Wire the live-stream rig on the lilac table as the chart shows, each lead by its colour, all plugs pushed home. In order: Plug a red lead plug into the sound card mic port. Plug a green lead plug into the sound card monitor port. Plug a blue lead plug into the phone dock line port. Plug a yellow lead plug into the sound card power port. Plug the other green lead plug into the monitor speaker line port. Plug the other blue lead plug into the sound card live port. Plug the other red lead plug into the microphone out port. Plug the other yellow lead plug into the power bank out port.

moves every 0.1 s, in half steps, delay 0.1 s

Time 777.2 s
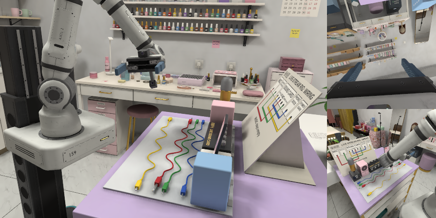C519 R481530427483507402598489482110e427461473

hold
R500506500
R500520500e500518500
R500536500e500536500
R500548500e503546501
R500550500e507544500
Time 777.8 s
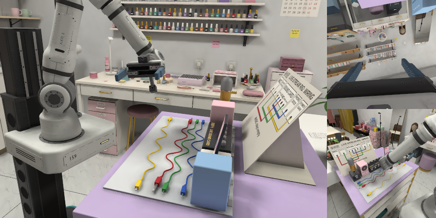C519 R481537427483507402598489482110e428467473

R500546500e503542501
R500538500e497540499
R500526500e487538499
R500512500
hold
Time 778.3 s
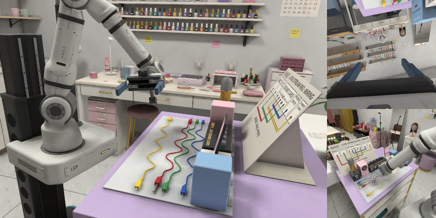C519 R481545427483507402598489482110e427476473

hold
hold
hold
hold
R494504499505502497500
R483512496511508488500
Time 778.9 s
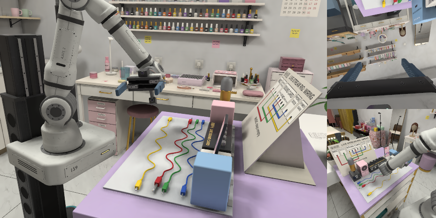C519 R481545427482508402598489482110e427476473

R471520495524514478500
R461530499533520467500
R456538509543526456500
R459544522550532444500
R469544537553538435500
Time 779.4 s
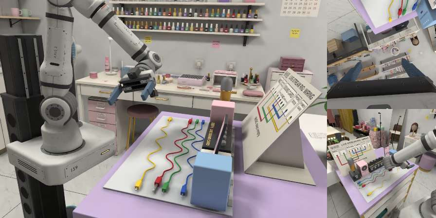C519 R472553428474541413586470460110e416475471

R483538554558544427500
R501526568560546423500
R517508575559548421500
R533486576557548423500
R544466572555546426500
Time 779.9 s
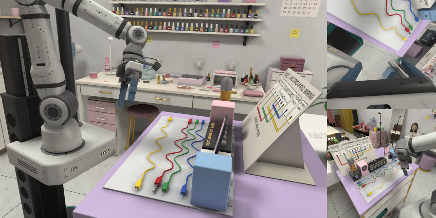C519 R471560444494590458533462414110e391475469

R545450562549542432500
R541444549542538444500
R534446538534530454500
R525456524526520467500
R513472513516512480500
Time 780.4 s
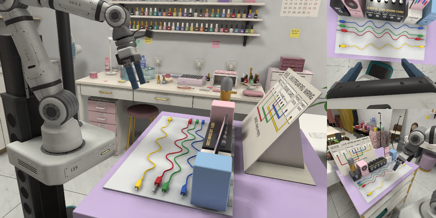C519 R482547458535593491488495401110e372480473

R506488506
hold
hold
hold
R504510481500510500460
R509522459500524500460
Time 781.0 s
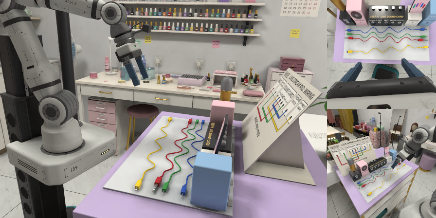C519 R483544459540591494484500401110e369481474

R514534436500536500460
R516542418499546498460
R518548403499554498460
R519554393500560500460
R521556389498562501460
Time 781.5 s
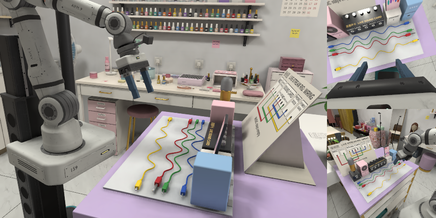C519 R487553442536591481451501413073e380477476

R521556389498564501460
R519556390497564499468
R518556391497564499500
R517556394497564499500
R516554396500564500500
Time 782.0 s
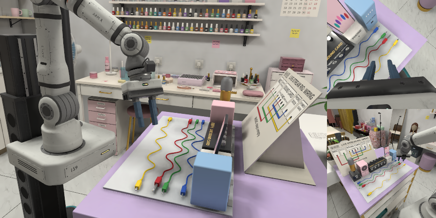C519 R492568413519592465411500454028e407474468

R513548410500562500500
R510544424497558499500
R512546430497550499500
R514552429498540501500
R510546441498532501500
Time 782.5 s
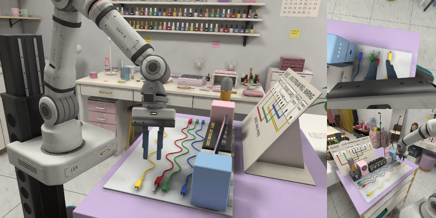C519 R496581390498592460400501506023e431479453

R506534461497526499500
R502516482499516498500
hold
hold
hold
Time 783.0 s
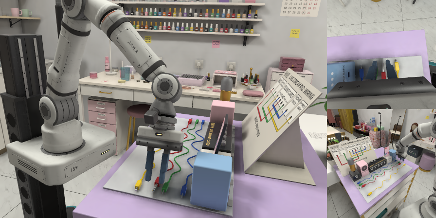C519 R498589380490592461403501525023e440484445

hold
R498520501500502500497
R497538502500506500500
R496542498
R497530495
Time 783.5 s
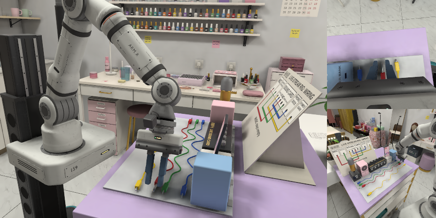C519 R498592381490592461404501527020e442485444

R499516503
R504506517
R507500526
R510500530
R510500530
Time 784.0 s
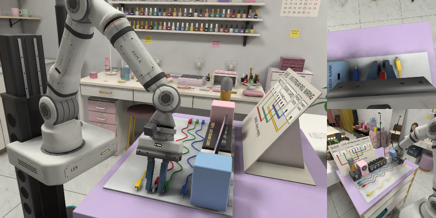C519 R498597383489592461404501528020e444485444

R510500530
R510498530
R507500526
R503500515
hold
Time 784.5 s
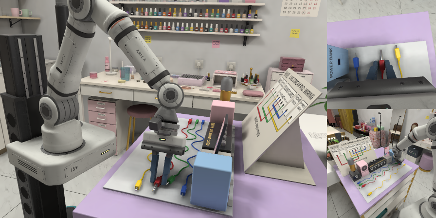C519 R500597391489592461404501528020e445485447

hold
hold
hold
R500500500500500500480
hold
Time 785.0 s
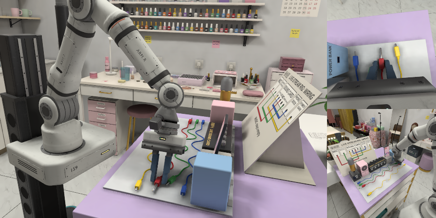C519 R501597391489592461404501528020e445485448

hold
R500498500
hold
hold
R502488503500496500500
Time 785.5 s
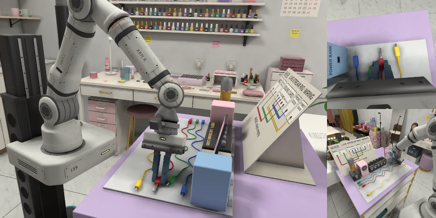C519 R501597391489592461404501528013e445485448

R504470507500490500500
R510450522500482500500
R516436542500474500500
R520442554500462500500
R521464555500448500500
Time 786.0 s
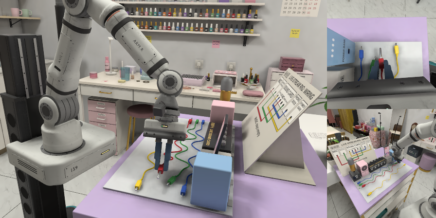C519 R503587396494592460401501515013e438481453

R523486557501438502500
R525494565501436502500
R527498575502436499500
R528502584502436499500
R528504587500434500500
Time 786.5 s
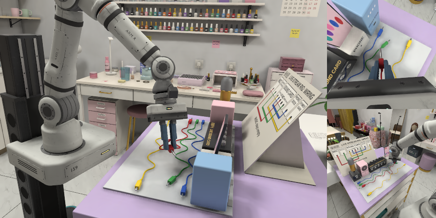C519 R509582413515591463407500462013e428477461

R529504586500434500500
R528504577502434499500
R525506565503436501500
R530510557503442501500
R540518555502454499500
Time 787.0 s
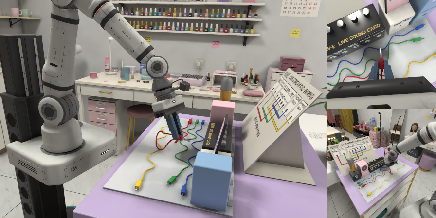C519 R516583434534591478446500416013e424476465

R545522544500466500500
R542522525500476500500
R530516509502484499500
R513508501
R503500501500498500500
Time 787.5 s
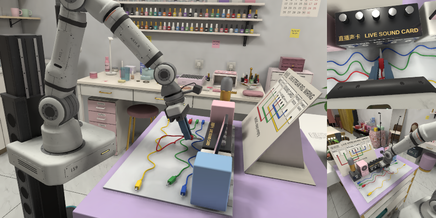C519 R526588443539591489473500404013e432478464

hold
hold
R503500498
R505500497
R509502496
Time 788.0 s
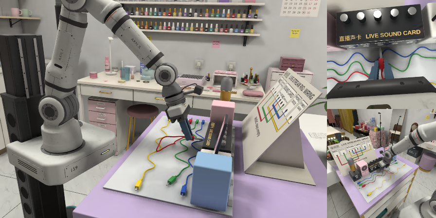C519 R526588443539591489474500404013e433478464

R509502496
R509500496
R511500498
R511500498
R514500496
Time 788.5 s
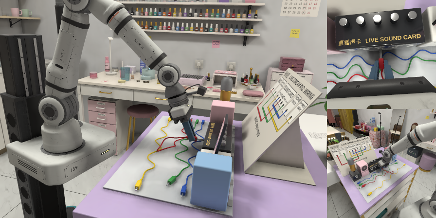C519 R529589443539592489473500404013e435479463

R512502497
R511500498
R512502497
R514502496
R514502496500500500500
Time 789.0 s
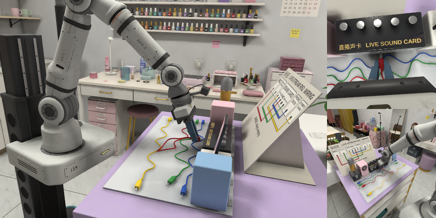C519 R532589442539592489473500404013e437479463

R512502497
R514502496
R514502496
R517502496
R517502496
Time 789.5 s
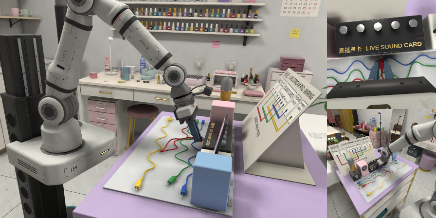C519 R533588441538592489473500404013e439480462

R514502496
R512502497
R512502497
R514502496
R514502496
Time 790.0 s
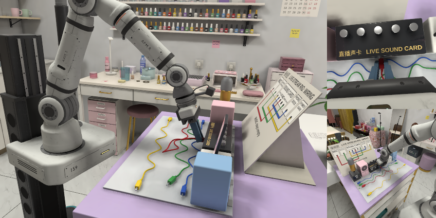C519 R535588441538592489473500404013e440481462

R517502496
R514502496
R511502498
R506502498
hold
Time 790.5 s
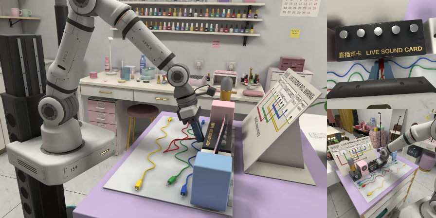C519 R535588441538592489473500404013e441481462

hold
R502500499500500500500
hold
hold
hold
